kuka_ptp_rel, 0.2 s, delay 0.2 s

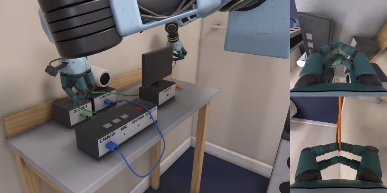R joints 88 45 -120 69 75 -69 24, 555 -432 80, 6 -41 -91, 99 15 0, 0, tips 18 -4 108, 19 5 108, -19 5 108, -19 -4 107. L joints 56 69 -66 106 81 -82 -135, 448 307 141, 1 -11 -99, 98 18 0, 0, tips 18 2 131, 19 -7 132, -19 -6 131, -19 4 131. Torso joints 757. Base. Camera -85 693 417, 56 -73 -40, -79 -61 0

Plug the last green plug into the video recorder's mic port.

R: PTP_REL {A1 -0.08, A2 -0.13, A3 0.06, A4 -0.27, A5 0.07, A6 0.02, A7 -0.14}
R: GRIP(0.5)
L: PTP_REL {A1 0.01, A2 -0.04, A3 0.00, A4 -0.06, A5 0.00, A6 -0.02, A7 -0.02}
